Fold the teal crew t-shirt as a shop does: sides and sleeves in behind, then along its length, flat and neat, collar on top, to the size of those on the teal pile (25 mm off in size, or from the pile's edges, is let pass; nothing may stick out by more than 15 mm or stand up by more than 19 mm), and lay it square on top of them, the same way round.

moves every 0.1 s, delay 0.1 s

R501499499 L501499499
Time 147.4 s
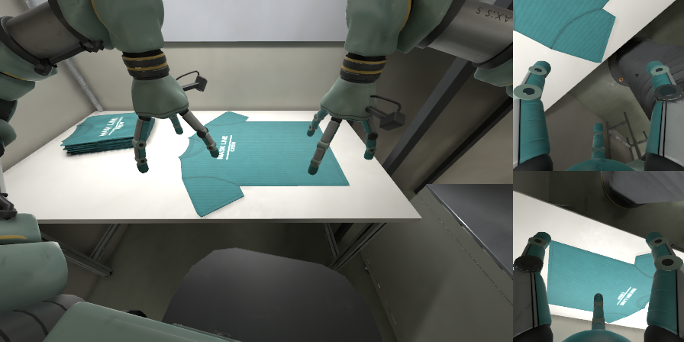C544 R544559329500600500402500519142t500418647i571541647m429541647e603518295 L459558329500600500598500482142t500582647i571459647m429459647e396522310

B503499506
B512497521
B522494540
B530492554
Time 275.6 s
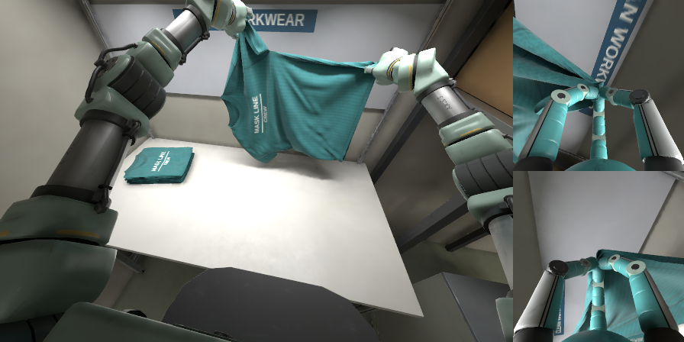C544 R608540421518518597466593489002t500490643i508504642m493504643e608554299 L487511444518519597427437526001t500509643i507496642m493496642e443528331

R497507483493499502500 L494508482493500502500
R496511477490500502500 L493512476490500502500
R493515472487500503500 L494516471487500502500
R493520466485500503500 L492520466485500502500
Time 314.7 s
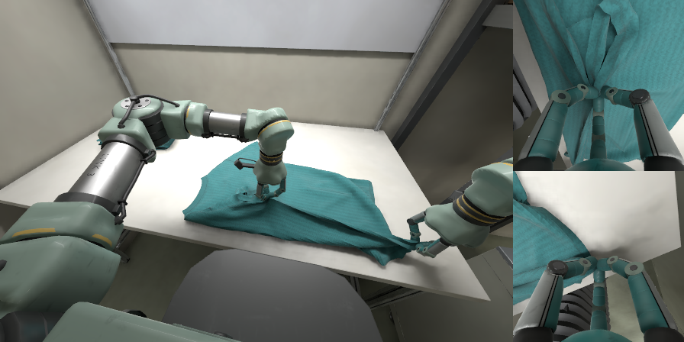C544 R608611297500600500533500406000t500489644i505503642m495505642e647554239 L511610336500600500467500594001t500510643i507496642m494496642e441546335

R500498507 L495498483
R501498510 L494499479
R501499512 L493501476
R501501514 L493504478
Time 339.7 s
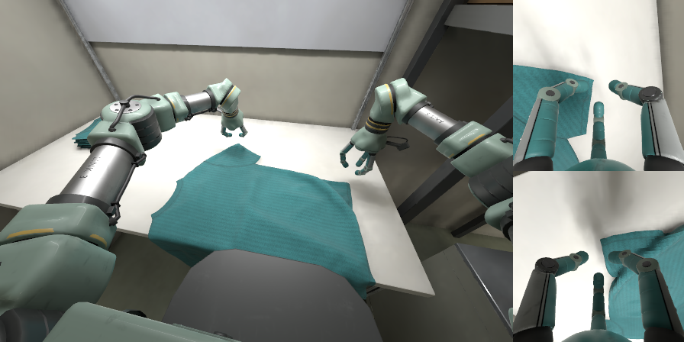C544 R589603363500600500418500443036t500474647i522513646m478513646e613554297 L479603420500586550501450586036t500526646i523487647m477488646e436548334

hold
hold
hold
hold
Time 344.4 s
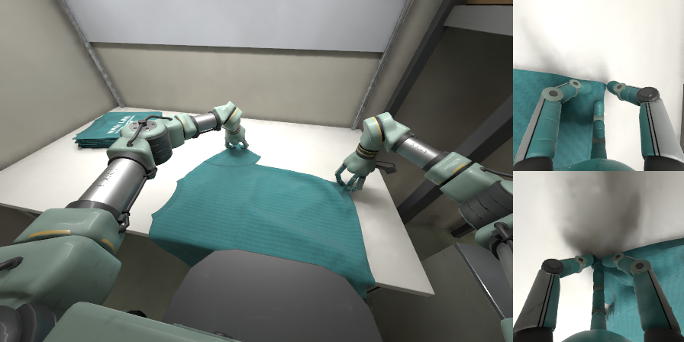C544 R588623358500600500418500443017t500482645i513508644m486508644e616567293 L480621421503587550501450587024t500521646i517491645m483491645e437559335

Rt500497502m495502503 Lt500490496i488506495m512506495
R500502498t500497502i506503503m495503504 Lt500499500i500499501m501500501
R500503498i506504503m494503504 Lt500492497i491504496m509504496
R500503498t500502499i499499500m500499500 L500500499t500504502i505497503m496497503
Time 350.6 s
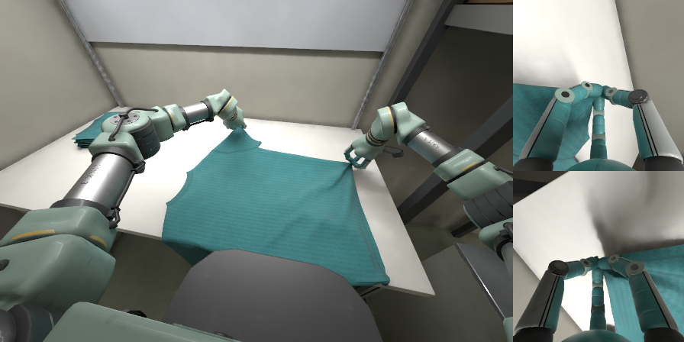C544 R598612379507593536418526449001t500491644i507504643m492503643e617566291 L480601431509570571497429570000t500510644i508504641m495498642e431554333

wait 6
L500498498
hold
R500498499501500500500
R500498501 L500497500
R500497503503500500500 L500495502502501499500
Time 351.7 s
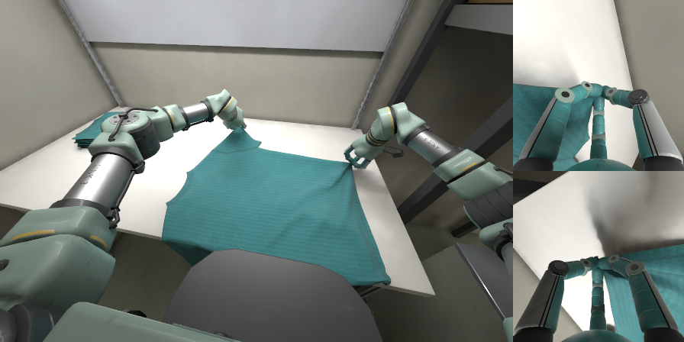C544 R599612379507593537418526449001t500491644i507504643m492503643e617566291 L480601431509569571497428570000t500510644i508504641m495498642e431554333

R500497507504500499500 L500492505504501499500
R501496510505500499500 L500490507506501499500
R501494514507500499500 L500487510507500498500
R502492518508500499500m529485475e493500506 L501484512508500498500
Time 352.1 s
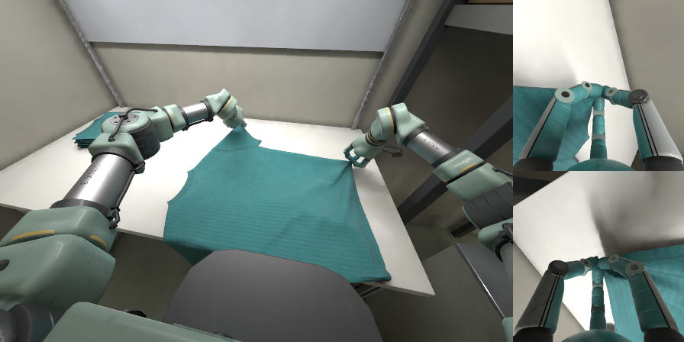C544 R599611382508591540419529450001t500491644i507504643m492503643e616567292 L480598433510566574497426567000t500510644i508504641m495498642e431555333

R502491521510500498500e493497507 L501481515510500497500
R502490523511500497500e491500508 L502478516511501497500
R501488524512500497500e490503508 L501477517512501497500
R501488524512500498500e489505509 L501476516513501497500
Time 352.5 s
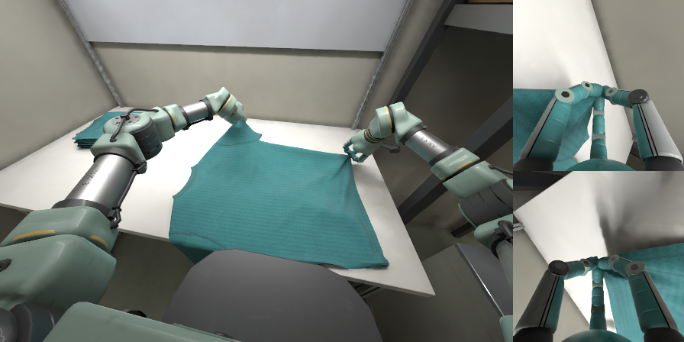C544 R600608390510586550419536453001t500491644i507504643m492503643e614567293 L481592439513557581495419558000t500510644i508504641m495498642e432555333

R501487524512500498500e490502508 L501476515513500497500
R502486523512500498500e491498509 L501474514513500497500
R501485523512500497500e491498507 L501474514512500497500
R501484522512500497500e490500508 L501473513512501497500
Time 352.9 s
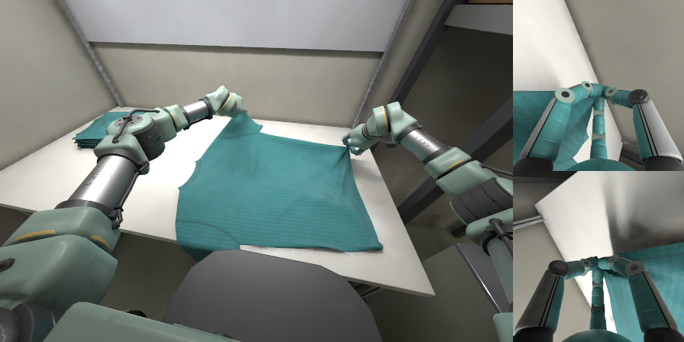C544 R600605399511579561420544459001t500491644i507504643m492503643e612567295 L482584445515545588492412546000t500510644i508504641m495498642e434556333

R501484521511500497500e489501508 L501473513512501497500
R500483521511500497500e488500509 L501473512512501497500
R500483520511501497500e489496509 L500473511512500497500
R499482519510501497500e488495509 L500474509511500497500
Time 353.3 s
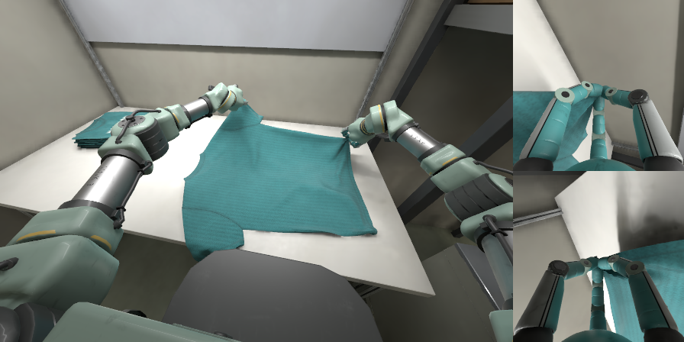C544 R601599407514570570422551465001t500491644i507503643m492503643e610566297 L482575450517532593490407534000t500510644i508504641m495498642e436556334

R500483516509501497500e489496508 L500475507510500497500
R499484513508500497500e490498507 L500478505509500498500
R500487510507500497500 L500482504507500498500
R500490507505500498500 L500487502505500499500
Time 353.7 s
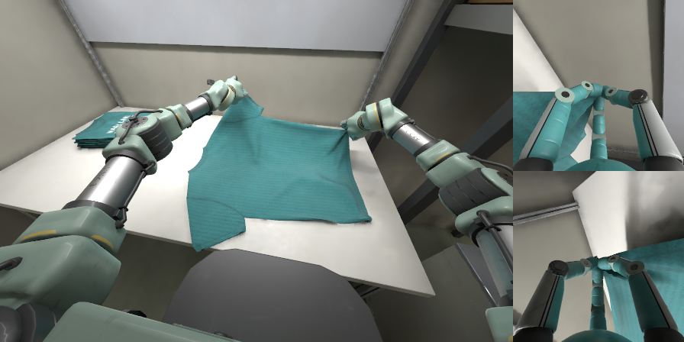C544 R601594413517562577423557471001t500491644i507503643m492503642e608565299 L482568453518521596487404524000t500510644i508504641m495498642e438557334

R500493504 L499490501
R500495502502500500500e495497504 L499494499502500500500
hold
hold
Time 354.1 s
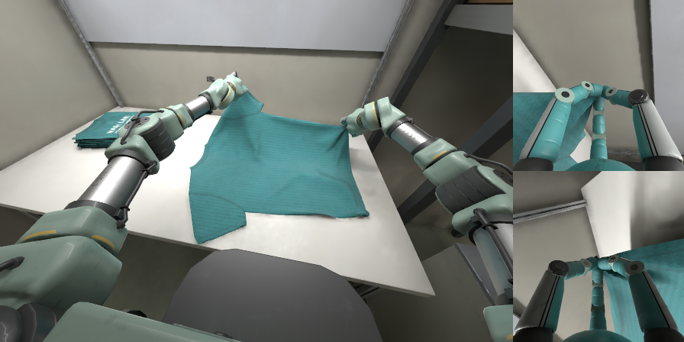C544 R601592415517559579424559473001t500491644i507503643m492503642e607564299 L482565454518518597486403520000t500510644i508504641m495498642e438557334

L500498498
hold
hold
hold
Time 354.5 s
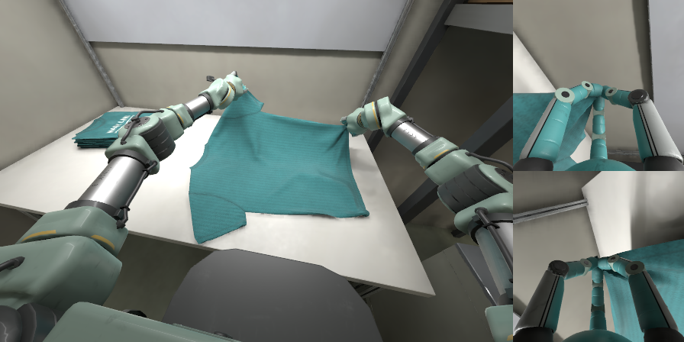C544 R601592415517559579424559473001t500491644i507503643m492503642e607563299 L482565454518518597486403520000t500510644i508504641m495498642e439557334

hold
R499498498
hold
L499499497
R500500498500501499500 L499500495499500500500
R500502497499501499500 L499501492497501500500
R500505496498500500500 L499502487495501501500
R501507495497500500500 L499503483493500502500
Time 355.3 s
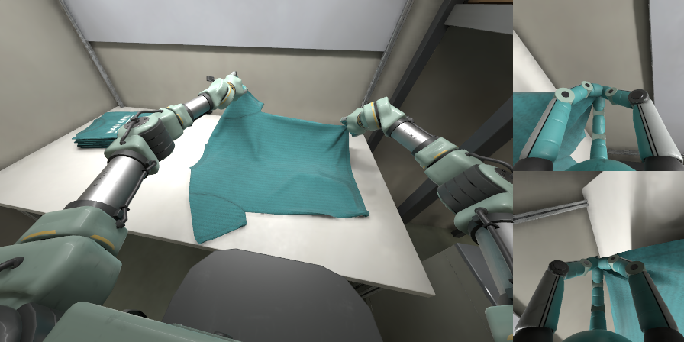C544 R601593414518559578424559473001t500491644i507503643m492503642e607563299 L482565453518520596486404523000t500510644i508504641m495498642e436556334

R502510493497500501500 L499505478490500502500
R502511492496500501500 L499506476488500502500
R502513491496500501500 L499508474486500502500
R502513491496500501500 L499508473486500503500
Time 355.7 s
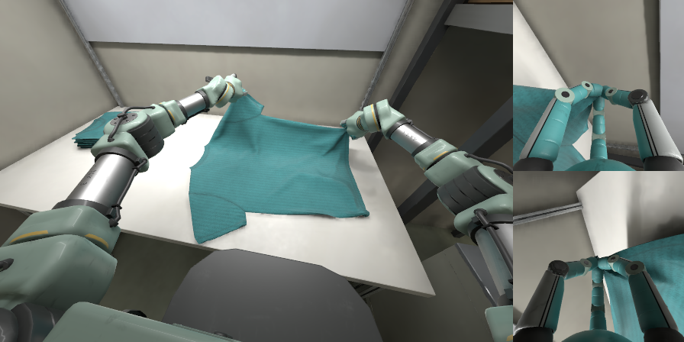C544 R602597412517563576424557470001t500491644i507503643m492503642e608564299 L482568446518532593488407534000t500510644i508504641m495498642e431553333

R502513491496500501500 L500507473485500503500
R502512491496500501500 L499507474486500503500
R502511492 L500505476487500503500
R502509492497500501500 L499505479489500502500
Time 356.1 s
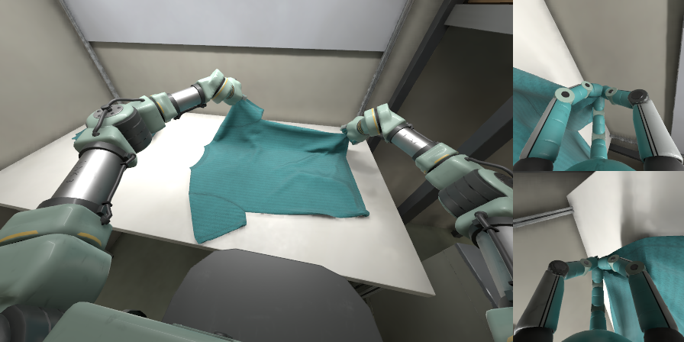C544 R602601410517566573423555468001t500491644i507503643m492503642e609566298 L482571439517545588491412547000t500510644i508504641m495498642e427548332

R501506494 L499503485491500502500
R500503495 L499502490494500501500
L500500494
hold
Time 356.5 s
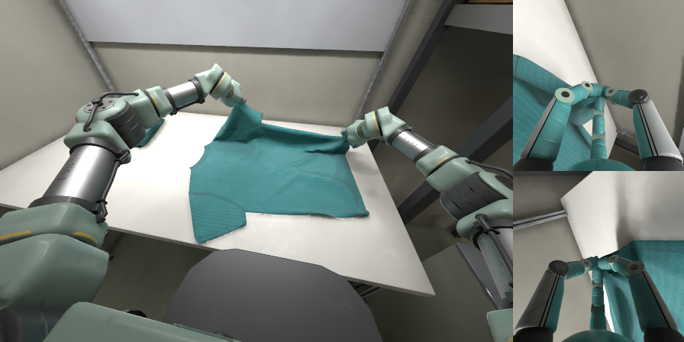C544 R603604409516568572423554467001t500491644i507503643m492503642e610567297 L482573434516554583493417555000t500510644i508504641m495497642e426546331

R500499498
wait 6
R499498498499500500500 L500499497499500500500
R499498497 L499500494
R499498495498500500500 L498502490498500501500
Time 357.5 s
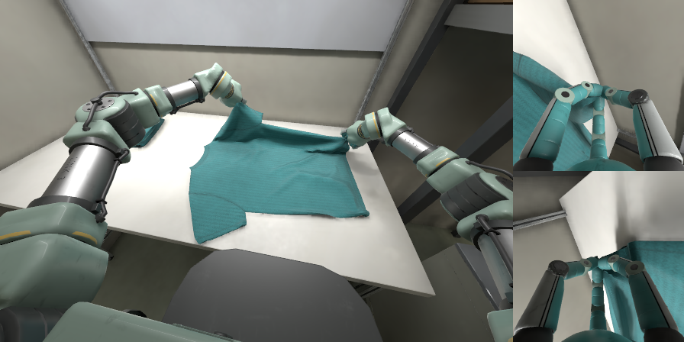C544 R603604408516568571422553466001t500491644i507503643m492503642e610566297 L482573433516555582493418556000t500510644i508504641m495497642e426545331

R499499492498500500500 L497504485497500501500e495496498
R499499489497500500500 L496507480496501501500
R498500487496500501500 L495510475495500501500
R497500485496500501500 L494513471494500501500
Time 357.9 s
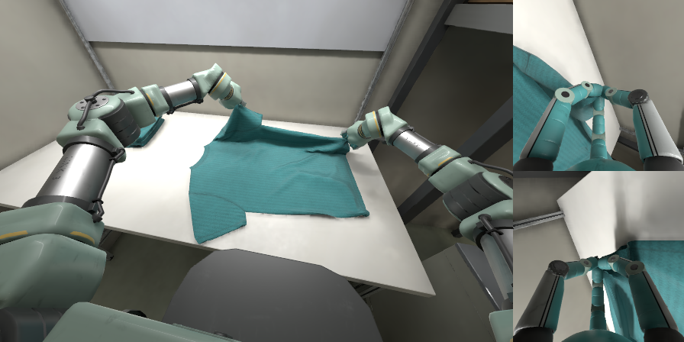C544 R603604406516570569422552465001t500491644i507503643m492503642e611566296 L481575429515558580494419559000t500510644i508504641m495497642e422544330

R497501484495500501500 L495516467493500501500
R497503482495500501500 L493519464492500501500
R497503482494500502500 L494521462492500502500
R496504482494500502500 L493523461491500502500
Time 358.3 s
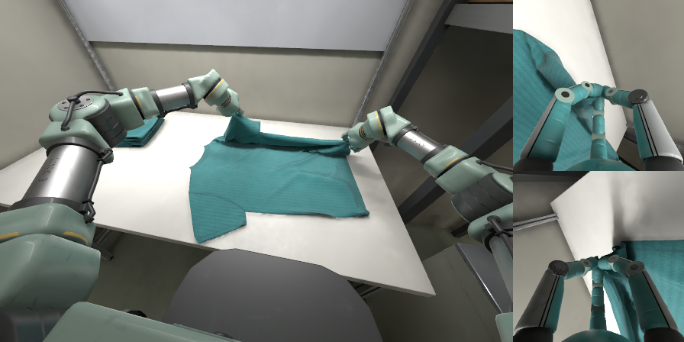C544 R602605401515574565422550462001t500491644i507503643m492503642e614565294 L479581418514564576494424565000t500510644i508504641m495497642e415544328

R497504482493500502500 L493524462491500502500
R497505482493500501500 L493525463491500501500
R497506483494500501500 L493526464492500501500
R496507483494500501500 L494527465492500501500
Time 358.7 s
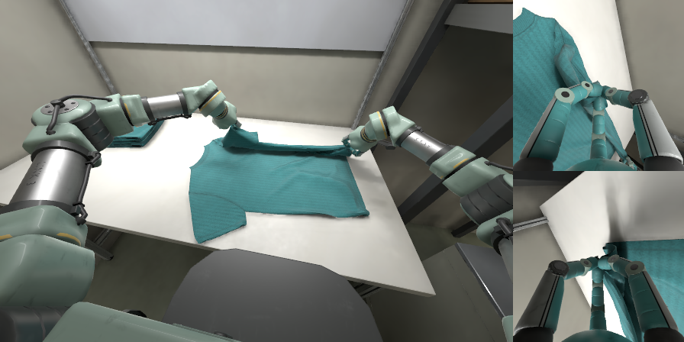C544 R601608395514580559421545458001t500491644i507503643m492503642e616564293 L476590405513572569496431573000t500510644i508504642m495497642e410545325

R497508484494500502500 L494528466492500502500
R497508484494500502500 L494529467492500502500
R498509485494500502500 L494530468492500502500
R498510485494500501500 L495531469493500501500e493510497
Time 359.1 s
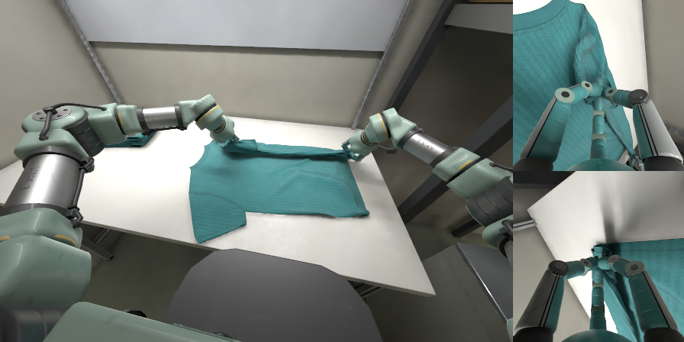C544 R600611390512583554420540456001t500491644i507503643m493503642e617564292 L475601394512578562497438578000t500509644i508504642m495497642e406548324

R497510486494500501500 L495530471493500501500e496508498
R498509488495500501500 L495527475494500501500
R498509490495500501500 L496525478494500501500
R499507492 L497519482495500501500
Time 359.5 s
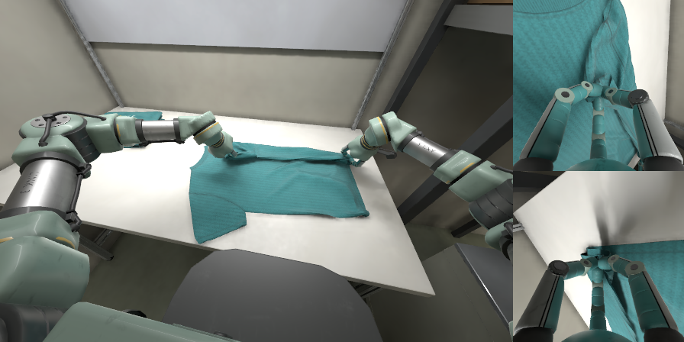C544 R599614386512587549420537453001t500491644i507503643m493503642e618564291 L473609386511582557498443582000t500509644i508504642m495497642e404550322

R499505493497500501500 L498515486
L498511490498500501500
R499502496 L499507493
L499503496499500500500
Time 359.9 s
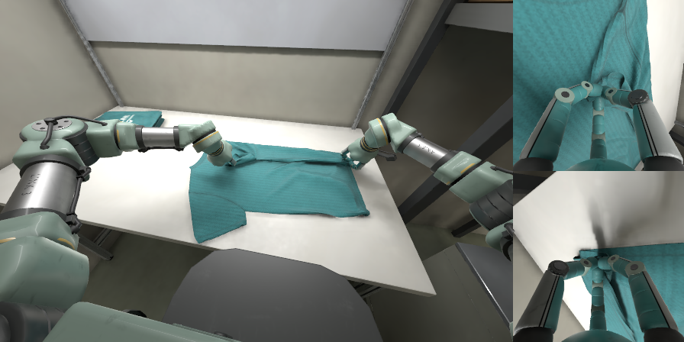C544 R599616384511588546419535452001t500491644i507503643m493503642e618565291 L472615381510584554498446584000t500509644i508504642m495497643e403552322

hold
hold
hold
hold
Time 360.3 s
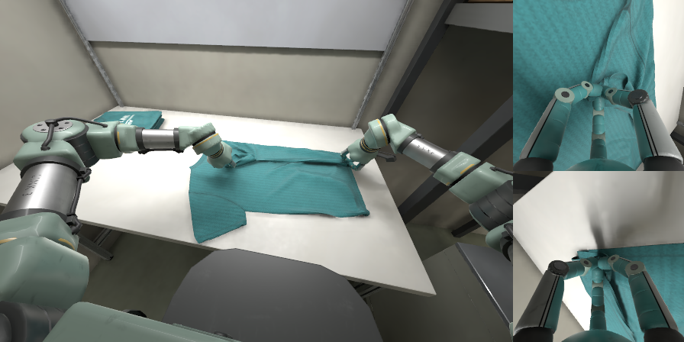C544 R599617384511588546419535452001t500491644i507503643m493503642e618565291 L472616381510584553498447585000t500509644i508504642m495497643e403553322

hold
R500499497497500501500 L500500498499500500500
R499501494494499501500 L500502497498501501500
R499502492492499502500 L500504497496501501500
R498503492491499502500 L500505497496500501500i470510476
R499501494t500515490i480489484m521490485 Lt500485490i478506485m519511484
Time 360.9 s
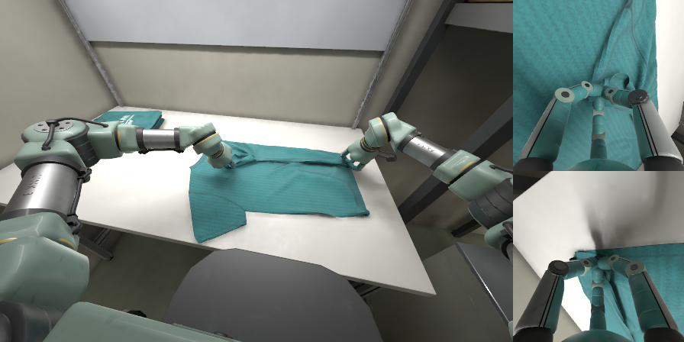C544 R598617382509591540419530449001t500491644i507503643m493503642e617564292 L472617380510586551499449586000t500509644i508504642m495497643e403553322

Rt500499499i497499498m503500498 Lt500500498i496496498m501501497
Rt500488502i511507503m489508503 L500500498t500512502i510487504m487492503
Rt500486503i513509504m487510504 L500499498t500514503i513485505m484491504
Rt500487503i514510504m486510504 Lt500513504i514484506m483490505
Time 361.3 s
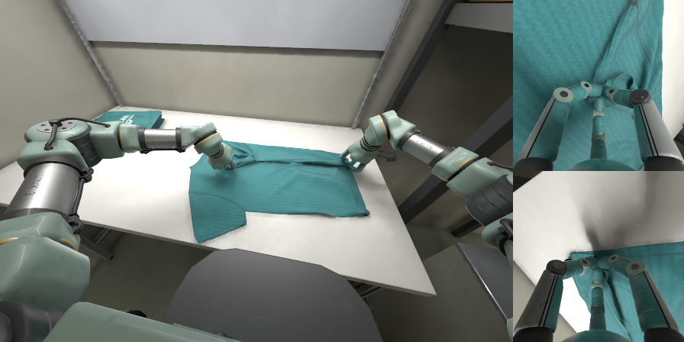C544 R598618381508593536419527448011t500484644i511506644m489506644e616563293 L472618380509587549499451587010t500515644i511497643m490494643e404553323

Rt500495502i507504502m493504502 Lt500505502i507493503m492496503
Ri502501500m498501500 Li502498501m498499501
Rt500498500i502501500m498501500 L500498499t500502500i502500500m499499500
R500496498499500500500 L500496498499500500500
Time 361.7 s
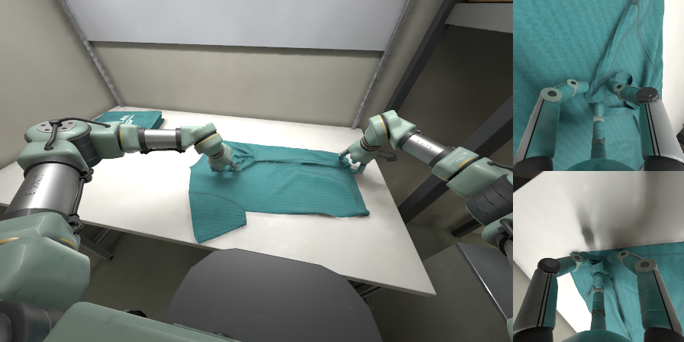C544 R598618381508593536419527448034t500475647i521512647m479512646e616563293 L472618380509587549499451587034t500524647i522488647m478488647e404553323

R500493497498499500500 L500492497498499500500
R501486495496497500500 L499486496496497500500
R501481492495495500500 L499481494495496499500
R502477487493494500500 L498476490493495499500
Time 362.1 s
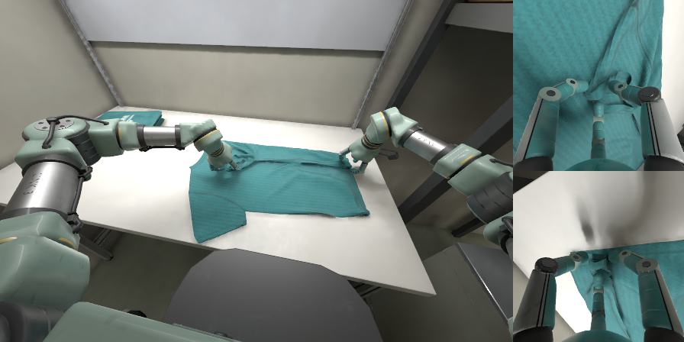C544 R598614380507594533421525444037t500474647i523513647m477513646e616560293 L472614379508589546496455589036t500526647i523487647m478487647e404551323

R502476482492494500500 L497473487492494499500
R502476477491494500500 L496473484491494499500
R502477473491493501500 L495473483491493499500
R502479471492493501500 L495475481491494499500
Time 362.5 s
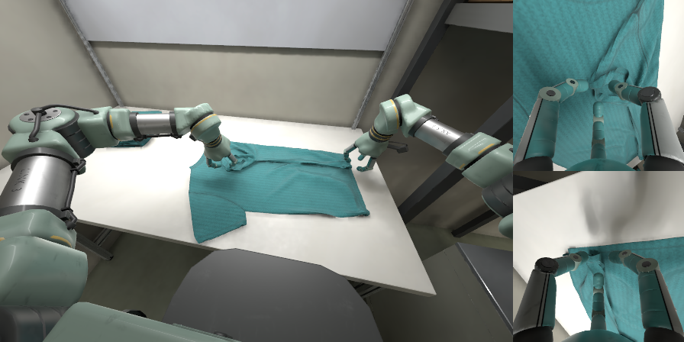C544 R599607372504597524425519436037t500474647i523513647m477513646e618554292 L471605374507593537489464592036t500526647i523487647m477487647e403545322

R501483470492494501500 L494478481492494499500
R501487475494496500500 L495483484494496499500
R500490482496497500500 L496489489496497500500
R500494489 L498493494
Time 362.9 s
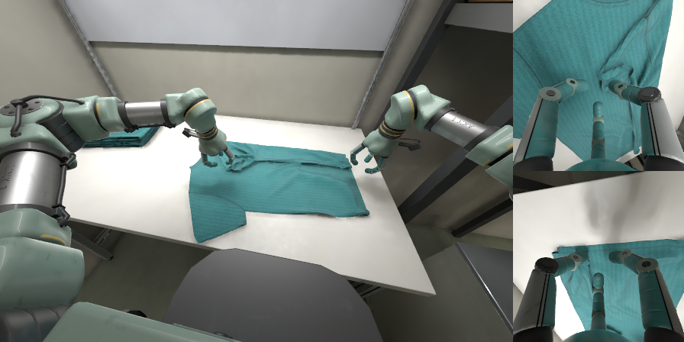C544 R600603365503598518429515432037t500474647i523513647m477513646e622550288 L469600369506595531484470594036t500526647i523487647m477487647e402541321

R500497495 L499497497498499500500
R500499498499500500500 L500498498
R500499499
hold
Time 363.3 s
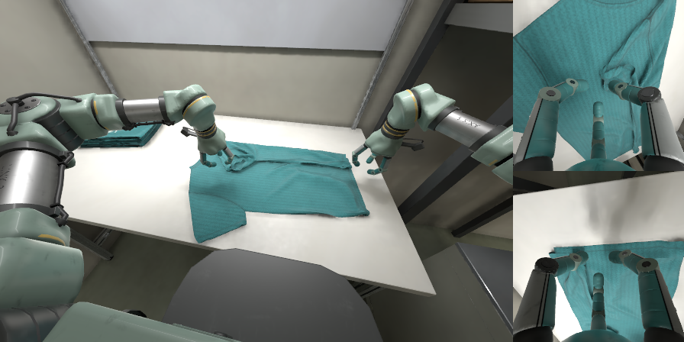C544 R600603364503599517429514431037t500474647i523513647m477513646e622549288 L469600368506595530483471594036t500526647i523487647m477487647e402541321

hold
L502500503
L506501508
L512504517499500500500
L517506525
